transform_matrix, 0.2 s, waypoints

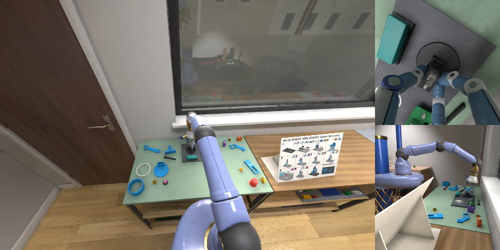R 646 61 853, -16 -1 -99, 99 -2 -16, 12, tips 0 -25 152, 6 5 146, -6 5 145. Base. Camera 24 145 1623, 75 -6 -66, -8 -100 0
matrix: 0.017 0.987 -0.159 0.646 1.000 -0.019 -0.011 0.061 -0.014 -0.159 -0.987 0.853; gripper: 0.012; thumb: 0.000 -0.025 0.152; index: 0.006 0.005 0.146; middle: -0.006 0.005 0.145
base: 0.000 0.000 0.000

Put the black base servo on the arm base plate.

matrix: 0.016 0.987 -0.159 0.646 1.000 -0.018 -0.012 0.061 -0.015 -0.159 -0.987 0.852; gripper: 0.041; thumb: 0.000 -0.043 0.148; index: 0.018 0.010 0.146; middle: -0.018 0.010 0.146
